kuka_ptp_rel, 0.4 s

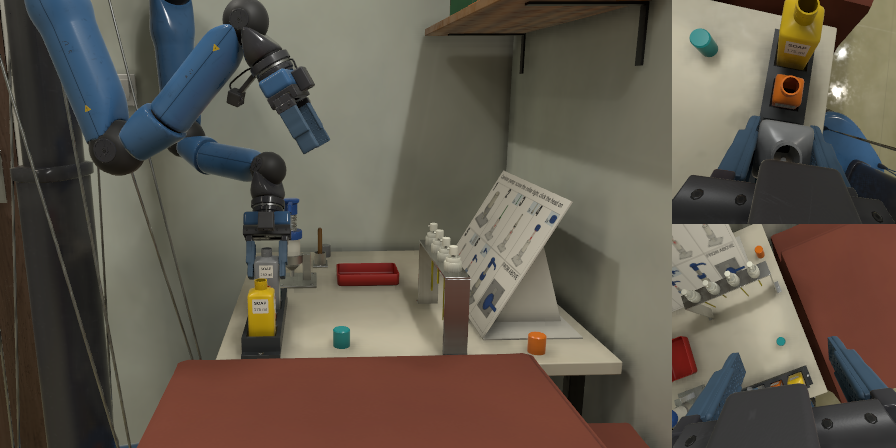R joints -5 11 126 0 -107 0, 540 -176 380, 50 5 -87, 9 -100 0, 94. L joints -30 -3 90 23 -67 -50, 402 -57 105, 14 -48 -86, -96 -28 0, 52. Torso joints 829. Base. Camera 829 -1162 466, -24 95 -22, 97 25 -1

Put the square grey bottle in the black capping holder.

L: PTP_REL {A1 0.05, A2 0.17, A3 -1.06, A4 0.14, A5 0.75, A6 -0.37}
L: GRIP(62.2)
